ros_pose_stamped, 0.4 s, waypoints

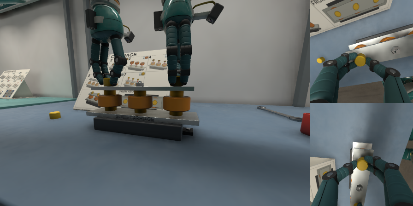R 427 45 119, -3 -4 -100, -99 -14 3, 15, tips 0 -17 145, 12 15 146, -12 17 146. L 424 214 121, 6 6 -100, -34 -94 -8, 16, tips 0 17 145, 12 -17 147, -12 -16 146. Base. Camera 182 25 100, 95 27 -14, 27 -96 0
right_pose: {position: {x: 0.4267, y: 0.0452, z: 0.1192}, orientation: {x: 0.754, y: -0.656, z: 0.004, w: 0.026}}
right_gripper: {position: 0.0155}
right_thumb: {thumb_x: 0.0000, thumb_y: -0.0165, thumb_z: 0.1448}
right_index: {index_x: 0.0115, index_y: 0.0150, index_z: 0.1459}
right_middle: {middle_x: -0.0115, middle_y: 0.0171, middle_z: 0.1461}
left_pose: {position: {x: 0.4240, y: 0.2136, z: 0.1210}, orientation: {x: -0.984, y: 0.172, z: -0.025, w: 0.035}}
left_gripper: {position: 0.0164}
left_thumb: {thumb_x: 0.0000, thumb_y: 0.0166, thumb_z: 0.1453}
left_index: {index_x: 0.0115, index_y: -0.0174, index_z: 0.1468}
left_middle: {middle_x: -0.0115, middle_y: -0.0163, middle_z: 0.1458}
base: {forward: 0.0000, left: 0.0000, turn_left: 0.000}

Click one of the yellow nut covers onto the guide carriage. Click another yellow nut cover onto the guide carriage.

right_pose: {position: {x: 0.4264, y: 0.0453, z: 0.1060}, orientation: {x: 0.754, y: -0.656, z: 0.004, w: 0.026}}
right_gripper: {position: 0.0005}
right_thumb: {thumb_x: 0.0000, thumb_y: 0.0061, thumb_z: 0.1340}
right_index: {index_x: 0.0115, index_y: -0.0026, index_z: 0.1383}
right_middle: {middle_x: -0.0115, middle_y: -0.0024, middle_z: 0.1384}
left_pose: {position: {x: 0.4235, y: 0.2140, z: 0.1071}, orientation: {x: -0.984, y: 0.173, z: -0.024, w: 0.034}}
left_gripper: {position: 0.0014}
left_thumb: {thumb_x: 0.0000, thumb_y: -0.0070, thumb_z: 0.1335}
left_index: {index_x: 0.0115, index_y: 0.0046, index_z: 0.1378}
left_middle: {middle_x: -0.0115, middle_y: 0.0011, middle_z: 0.1383}
base: {forward: 0.0000, left: 0.0004, turn_left: 0.000}
